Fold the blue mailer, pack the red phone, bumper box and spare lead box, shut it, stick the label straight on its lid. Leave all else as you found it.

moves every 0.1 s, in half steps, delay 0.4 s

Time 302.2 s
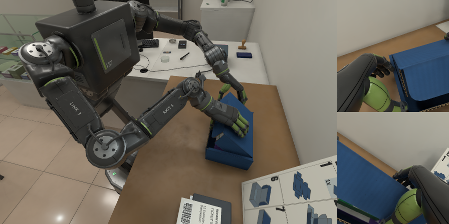C546 R548624347525596492591473468096t516487622i521603625m504599625r488596622l473596607e457590306 L562629384487590459403498526070t517497624i521412625m504412625r487411622l472410609e527586485

R482504505498500492500r500496501
R487506506499500494500
Rt498505501i501500500 Li500499500
R496500502t497507501i501499501m501494501 Lt497498501m500499500l501500500
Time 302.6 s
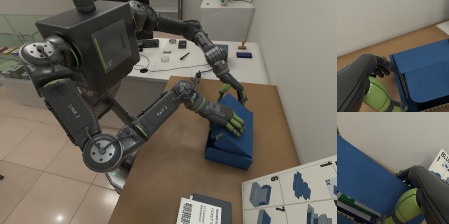C546 R546624348532594489589466469089t516497625i521601626m504600625r487598621l472597606e454593305 L562629384487590459403498526069t517497624i521412625m504412625r487411622l472410609e527586485

hold
Rt498509501i500496501m501492501r501497500 Lt496498501
R503500499501500506500t498509501i500495501m500494500 Lt496497501
R511500498505502510500t499510501i500494501r501498500l500499500
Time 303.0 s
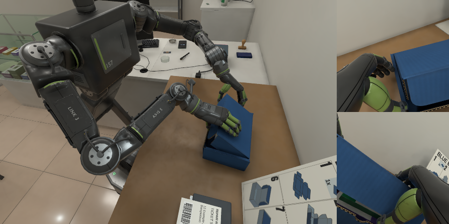C546 R544625348537592488587461469088t516497625i520600626m504599625r487597622l472597606e452595305 L562629384486590459404497526069t517496624i521412625m504412625r487411622l472410609e527586485

R516502494507504514500t499511501i500494501m500493500r500498500 Lt495497500
R519506493506504516500t500507501i500497501m501495501
R517510492505504518500t502503500i500500501m501497501 Lt495498500
R510510495507502519500t503500500i500501500e518482505 Lt494498500
